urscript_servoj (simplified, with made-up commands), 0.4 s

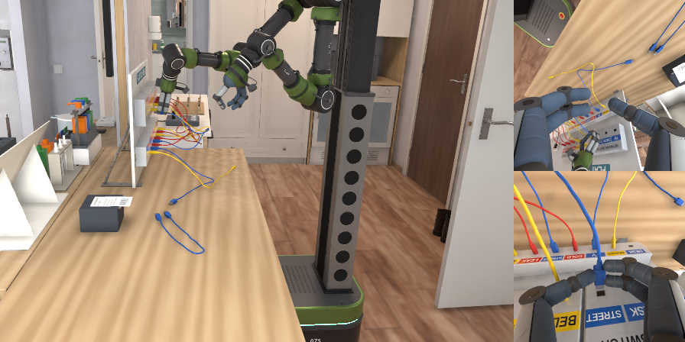R joints -33 42 54 -37 -102 -62, 660 72 1049, 21 10 -97, -7 99 9, 8, tips 0 -13 127, 12 13 130, -12 13 130. L joints 34 -6 137 11 -87 -162, 422 366 1134, 22 -26 -94, 76 65 0, 22, tips 0 20 130, 12 -19 131, -12 -19 131. Torso joints 788. Base. Camera 507 1911 1429, -12 -94 -31, -99 11 5
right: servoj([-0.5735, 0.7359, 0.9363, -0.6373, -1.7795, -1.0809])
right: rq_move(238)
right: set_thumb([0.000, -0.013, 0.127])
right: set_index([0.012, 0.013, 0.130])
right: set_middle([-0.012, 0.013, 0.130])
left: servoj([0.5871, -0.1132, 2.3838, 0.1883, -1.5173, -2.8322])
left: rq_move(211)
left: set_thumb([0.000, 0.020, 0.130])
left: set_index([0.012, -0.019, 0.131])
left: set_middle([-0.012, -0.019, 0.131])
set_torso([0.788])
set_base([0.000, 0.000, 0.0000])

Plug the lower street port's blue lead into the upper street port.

right: servoj([-0.5697, 0.7513, 0.9055, -0.6360, -1.7622, -1.0727])
right: rq_move(255)
right: set_thumb([0.000, -0.005, 0.124])
right: set_index([0.012, 0.004, 0.125])
right: set_middle([-0.012, 0.004, 0.125])
left: set_index([0.012, -0.019, 0.130])
set_base([0.000, 0.000, 0.0002])
